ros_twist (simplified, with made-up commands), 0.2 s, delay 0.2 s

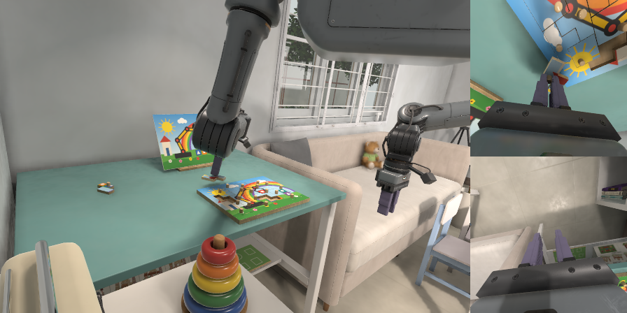R 290 -136 72, 0 0 -100, -81 59 0, 28. L 342 439 73, -4 18 -98, -98 -21 0, 10. Base. Camera -552 104 408, 92 27 -27, 30 -95 8

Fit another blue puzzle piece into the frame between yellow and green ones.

right_twist: {linear: {x: 0.000, y: 0.000, z: 0.000}, angular: {x: 0.00, y: 0.00, z: 0.00}}
right_gripper: {position: 0.028}
left_twist: {linear: {x: -0.146, y: -0.147, z: -0.017}, angular: {x: -0.03, y: 0.03, z: -0.96}}
left_gripper: {position: 0.000}
cmd_vel: {linear: {x: 0.000, y: 0.000}, angular: {z: 0.00}}
